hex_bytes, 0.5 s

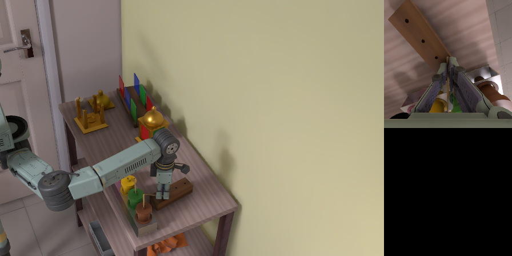R -6 1226 1089, -1 100 0, 6 0 -100, 4. Base. Camera 1288, 5 64 76, 100 -8 0

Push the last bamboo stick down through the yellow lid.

9A67956BB7FA99C72AFFF800800800
